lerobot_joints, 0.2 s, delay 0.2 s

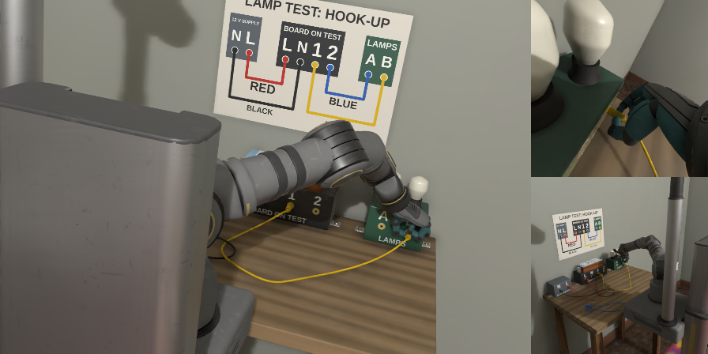R joints 49 71 46 59 89 -50 -66, 620 -334 34, 38 4 -92, 1 -100 -4, 2, tips 14 28 90, 15 47 92, 6 38 52. Torso joints 519. Base. Camera -663 -260 596, 92 19 -35, 25 -96 13
{"j1.pos": 48.9, "j2.pos": 70.8, "j3.pos": 45.9, "j4.pos": 58.8, "j5.pos": 89.0, "j6.pos": -49.7, "j7.pos": -65.7, "grip.pos": 3, "thumb_x.pos": 13.8, "thumb_y.pos": 27.5, "thumb_z.pos": 90.1, "index_x.pos": 15.4, "index_y.pos": 47.1, "index_z.pos": 91.8, "middle_x.pos": 5.6, "middle_y.pos": 38.1, "middle_z.pos": 52.2, "t1.pos": 519.4, "forward.pos": 0.0, "left.pos": 0.0, "turn_left.pos": 0.0}

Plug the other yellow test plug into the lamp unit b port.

{"j1.pos": 48.9, "j2.pos": 70.8, "j3.pos": 45.9, "j4.pos": 58.8, "j5.pos": 89.1, "j6.pos": -49.7, "j7.pos": -65.8, "grip.pos": 14, "thumb_x.pos": 14.0, "thumb_y.pos": 21.0, "thumb_z.pos": 90.4, "index_x.pos": 15.7, "index_y.pos": 56.6, "index_z.pos": 91.1, "middle_x.pos": 5.6, "middle_y.pos": 38.0, "middle_z.pos": 54.2, "t1.pos": 519.3, "forward.pos": 0.0, "left.pos": 0.0, "turn_left.pos": 0.0}
